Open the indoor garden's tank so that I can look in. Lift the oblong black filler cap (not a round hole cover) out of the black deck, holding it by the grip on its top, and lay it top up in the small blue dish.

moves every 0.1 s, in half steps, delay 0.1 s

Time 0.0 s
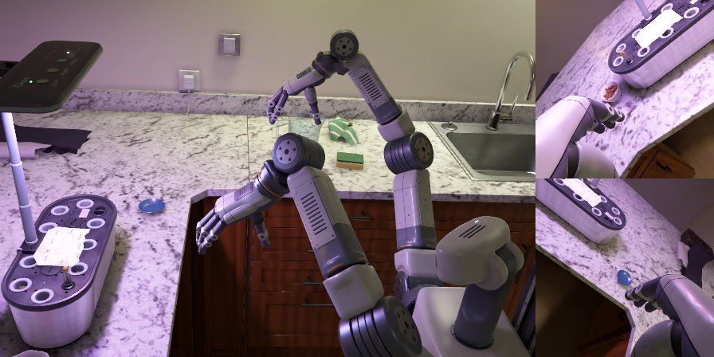C530 R529635564500600500400500497096t515488623i521606624m504606625r487607622l472604602e601649550 L494653455500600500600500503096t515512623i521394624m504394625r487393622l472396602e551647392

hold
B500498503
B500494510
B500488520
B500482530
B499475540
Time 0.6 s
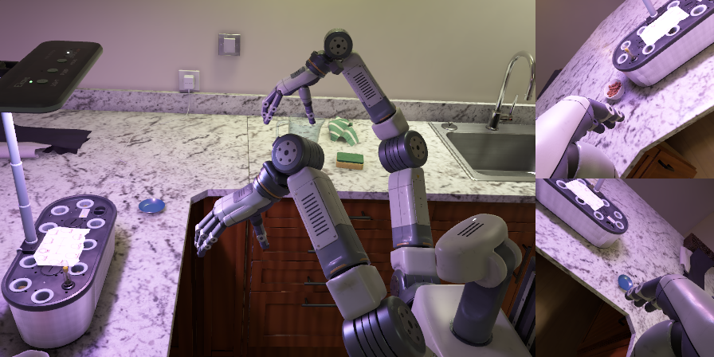C530 R523635564500600500400500493096t515488623i521606624m504606625r487607622l472604602e598649552 L494652453500600500600500507096t515512623i521394624m504394625r487393622l472396602e552647392

B498469549
B497464557
B495460563
B493455570
B490451574
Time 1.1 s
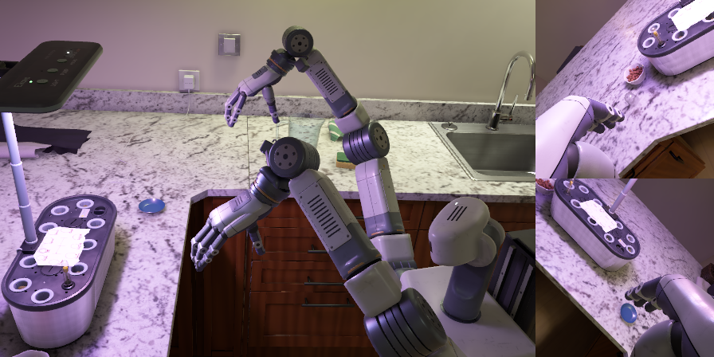C530 R499635559500600500404500473096t515488623i521606624m504606625r487607622l472604602e576649562 L493653445500600500596500527096t515512623i521394624m504394625r487393622l472396602e561647397

B486450578
B482449580
B479449581
B476450581
B474453579
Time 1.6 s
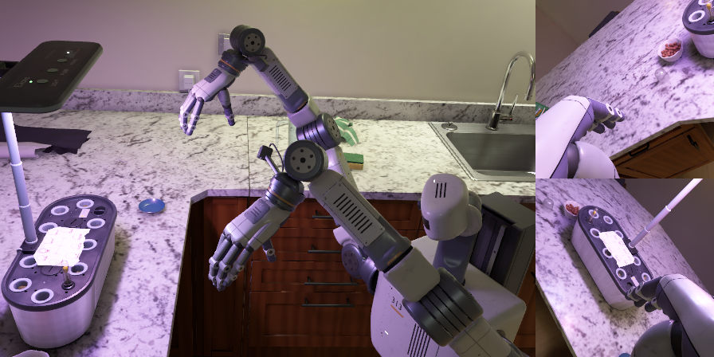C530 R473635548500600500416500446096t515488623i521606624m504606625r487607622l472604602e546649573 L501653437500600500584500554096t515512623i521394624m504394625r487393622l472396602e579647410

B473457576
B472461573
B472467567
B474472558
B477476552
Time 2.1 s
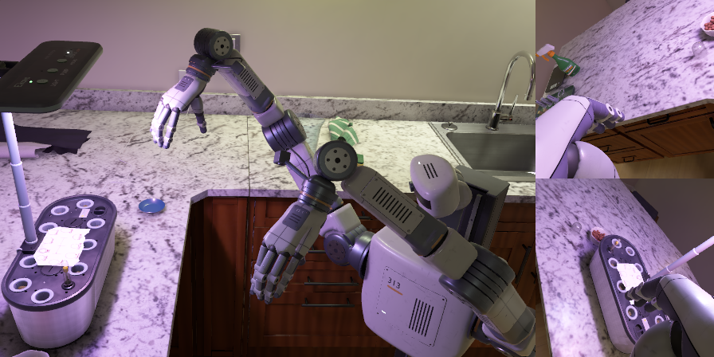C530 R461635532500600500433500425096t515488623i521606624m504606625r487607622l472604602e523649575 L517653432500600500567500575096t515512623i521394624m504394625r487393622l472396602e600647427

B480481544
B483486535
B488491525
B493495515
hold
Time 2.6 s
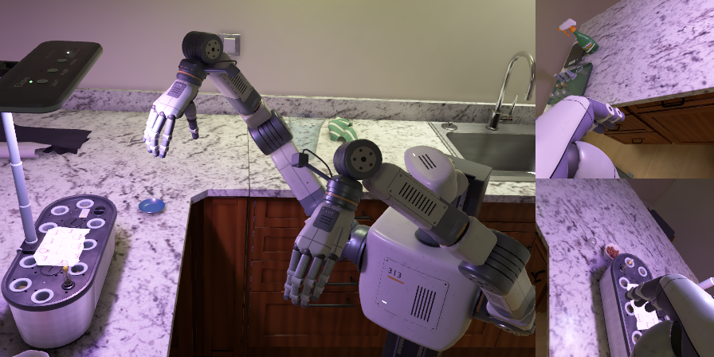C530 R460635523500600500444500417096t515488623i521606624m504606625r487607622l472604602e514649573 L528652431500600500556500583096t515512623i521394624m504394625r487393622l472396602e612647439

hold
hold
hold
hold
R500498500 L500498500
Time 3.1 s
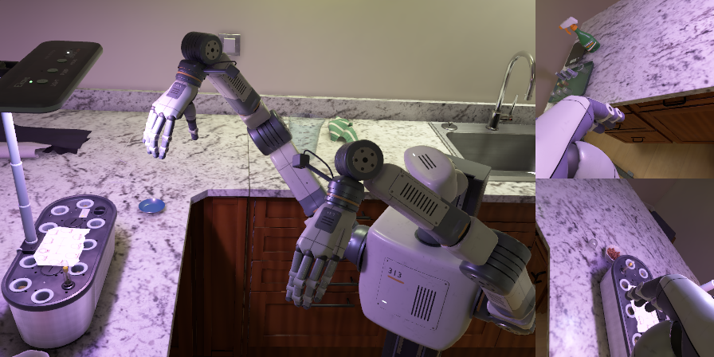C530 R460635522500600500444500417096t515488623i521606624m504606625r487607622l472604602e513649573 L529653431500600500556500583096t515512623i521394624m504394625r487393622l472396602e613647440

R500492500e500490500 L500492500e500490500
R500478500e500478500 L500478500e500478500
R500462500e500464500 L500462500e500464500
R500450500e500452496 L500450500e498454504
R500442500e504444488 L500442500e495450509
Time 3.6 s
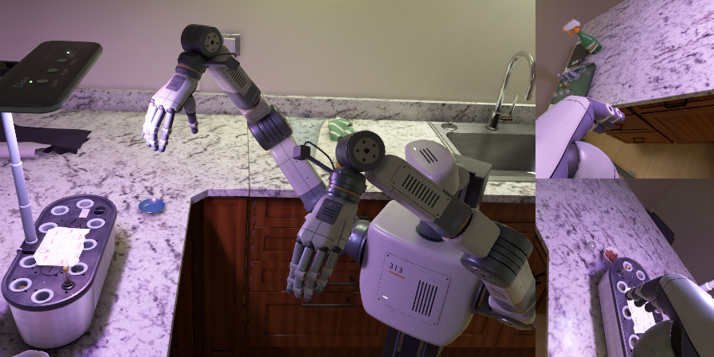C530 R459629522500600500444500417096t515488623i521606624m504606625r487607622l472604602e513645573 L528647431500600500556500583096t515512623i521394624m504394625r487393622l472396602e613643440

R500448500e502448492 L500448500e497452505
R500454500e501454498 L500452500e499454502
R500456500e499456502 L500456500e501454498
R500456500e499456502 L500456500e501456498
R500454500e501454498 L500454500e500456500
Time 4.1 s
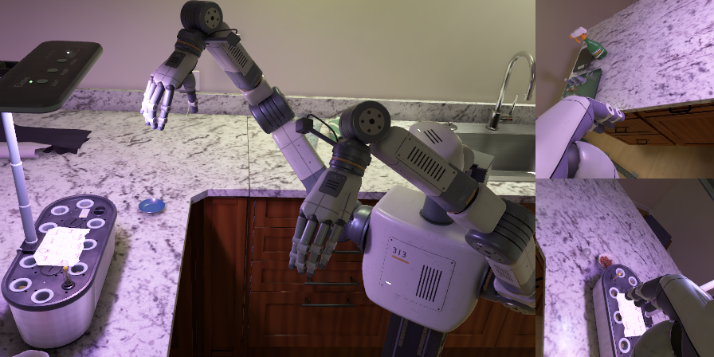C530 R459616522500600500444500417096t515488623i521606624m504606625r487607622l472604602e513632571 L528634431500600500556500583096t515512623i521394624m504394625r487393622l472396602e612631441

R501456498e500456500 L501456498e500456500
R501456498e500456500 L500456500e500456500
R500458500e499458502 L500458500e501456498
R499458502e499458502 L500458500e501456498
R499460502e498458504 L500460500e502456496
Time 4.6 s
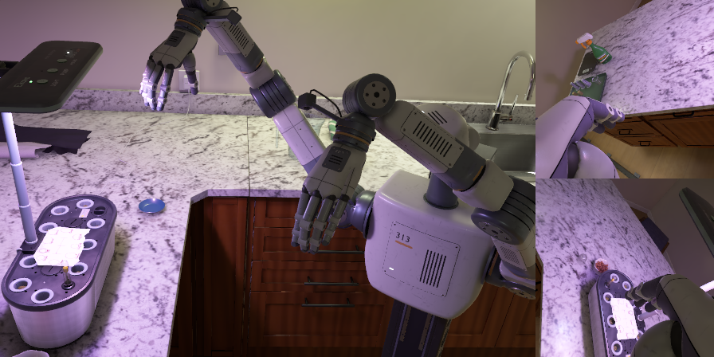C530 R460605522500600500444500417096t515488623i521606624m504606625r487607622l472604602e513621571 L529623431500600500556500583096t515512623i521394624m504394625r487393622l472396602e612620441

R500466500e496464512 L500466500e505458491
R501480498e498478513 L500480500e505472489
R500494500
hold
hold
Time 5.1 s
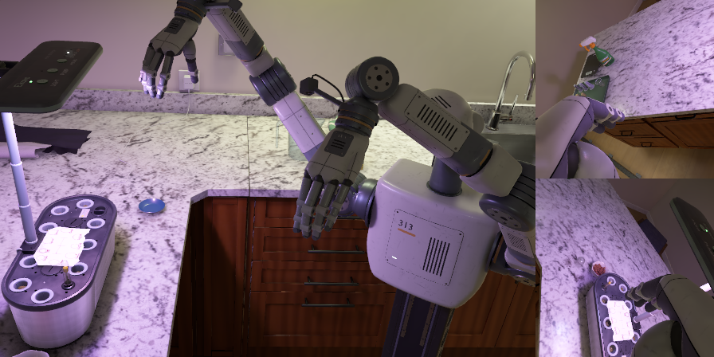C530 R460600522500600500444500417096t515488623i521606624m504606625r487607622l472604602e513614573 L529618431500600500555500583096t515512623i521394624m504394625r487393622l472396602e613612440

hold
hold
hold
Ri499500500m500493500r500499500
Ri497500500m500467494r500480501l501492504
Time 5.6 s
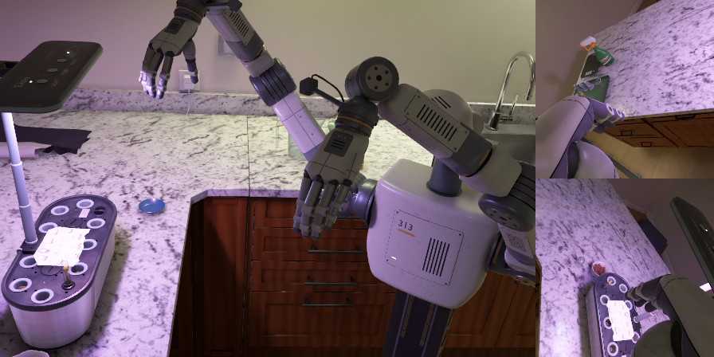C530 R460600522500600500444500417096t515488623i521606624m504604625r487606622l472604602e513614573 L529618431500600500556500583096t515512623i521394624m504394625r487393622l472396602e613612440

Ri495500500m501445473r501448487l503463506
Rm502451457r502438457l507439486
Ri497500500m502474462r502461448l506448460
Rm501493480r502488463l504476456
Rm500498493r501499488l500497472
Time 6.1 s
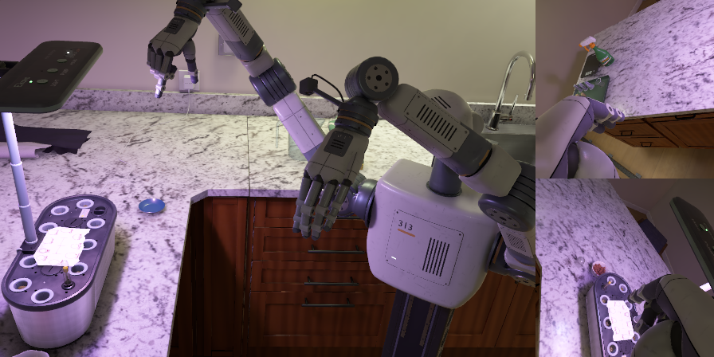C530 R460600522500600500444500417072t515488623i515605624m506544580r490540571l479538571e513614573 L529618431500600500556500583096t515512623i521394624m504394625r487393622l472396602e613612440

Rm500500495r500500498l500500492
R497504501t500505501i500491501m500500496r500500497l500501496
R486530502501494503500t500512501i500484501
R470560505500488504500t500515501i500485501
R455588509502484505500t500513500i500487500
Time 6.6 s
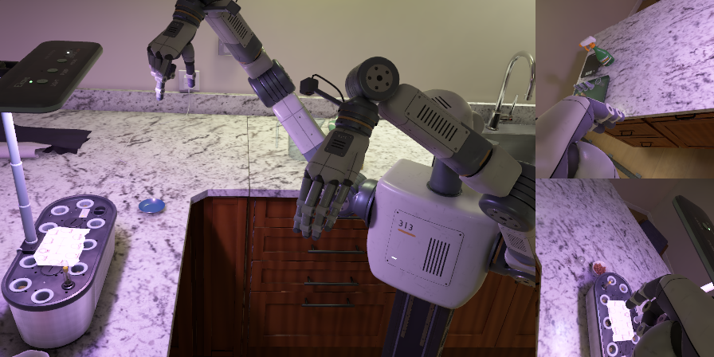C530 R458603522499600501446500416056t515497624i515592625m506544575r490540567l478539560e512615574 L529617431500600500556500583096t515512623i521394624m504394625r487393622l472396602e613612440

R450600511502482505500t500512500i500487500
R448606510501480507500t500513500i500488500
R451602509501480507500t500512500i500488500
R451604509501480507500t500511500i500488500
R451602509503480508500t500509500i500488500
